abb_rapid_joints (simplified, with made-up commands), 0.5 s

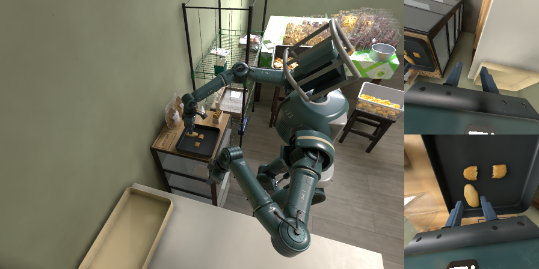R joints 96 4 -113 51 -72 75 -139, 595 -43 940, 5 1 -100, -6 100 0, 41. L joints 112 82 -101 134 -98 79 -132, 393 304 1048, 41 -4 -91, 9 100 0, 42. Torso joints 411. Base. Camera 237 780 1874, 23 -63 -74, -96 -26 -8
T_ROB_R: MoveAbsJ [96.0,4.1,-112.8,51.1,-72.5,74.7,-139.5], v10, fine, tool0;
T_ROB_R: g_MoveTo 40.9;
T_ROB_L: MoveAbsJ [112.2,82.5,-101.5,134.0,-98.4,78.8,-132.4], v10, fine, tool0;
T_ROB_L: g_MoveTo 41.7;
Set_torso [410.6];
Set_base [0.0,0.0,0.0];

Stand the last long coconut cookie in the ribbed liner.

T_ROB_R: MoveAbsJ [91.0,0.9,-112.3,42.2,-71.8,75.7,-147.3], v80, fine, tool0;
T_ROB_R: g_MoveTo 37.9;
